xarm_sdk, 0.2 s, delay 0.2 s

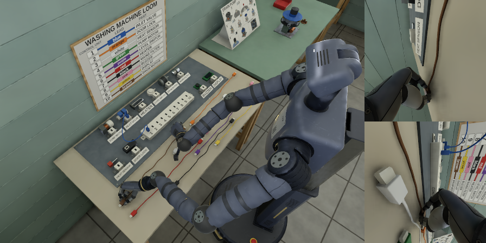R 548 -63 12, -14 -75 -64, 98 -18 0, 4, tips 15 32 124, 16 60 125, 7 44 66, -10 41 58, -21 41 53. L 638 422 12, 15 75 -64, -98 19 0, 4, tips 15 -34 124, 15 -61 126, 7 -44 67, -9 -40 59, -21 -40 53. Base. Camera 258 671 1194, 22 -54 -81, -92 -40 3
right.set_servo_cartesian([548.3, -63.1, 12.1, 180.0, 50.1, 79.4])
right.set_gripper_position(38)
right.move_thumb(14.9, 32.4, 123.9)
right.move_index(15.5, 59.7, 125.4)
right.move_middle(6.8, 43.6, 65.7)
right.move_ring(-9.5, 41.1, 57.8)
right.move_little(-21.4, 40.9, 52.7)
left.set_servo_cartesian([637.6, 422.5, 11.9, -179.6, 50.1, -100.8])
left.set_gripper_position(32)
left.move_thumb(14.7, -34.1, 124.0)
left.move_index(15.3, -61.5, 125.5)
left.move_middle(6.8, -43.9, 67.0)
left.move_ring(-9.5, -40.1, 59.1)
left.move_little(-21.1, -39.7, 53.2)
base.move(0.0, 0.0, 0.0)

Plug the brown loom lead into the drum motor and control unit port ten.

right.set_servo_cartesian([549.6, -58.6, 46.3, 180.2, 47.7, 79.6])
right.set_gripper_position(0)
right.move_thumb(16.4, 43.8, 120.4)
right.move_index(17.6, 47.1, 120.9)
right.move_middle(6.8, 44.6, 63.1)
right.move_ring(-10.0, 41.9, 56.7)
right.move_little(-21.3, 41.5, 51.0)
left.set_servo_cartesian([637.0, 417.3, 45.0, -179.6, 47.5, -100.8])
left.set_gripper_position(0)
left.move_thumb(16.2, -46.1, 120.5)
left.move_index(17.8, -47.9, 121.0)
left.move_middle(6.9, -44.4, 63.0)
left.move_ring(-10.0, -41.5, 56.4)
left.move_little(-21.2, -41.1, 51.2)
base.move(-0.2, 0.0, 0.0)
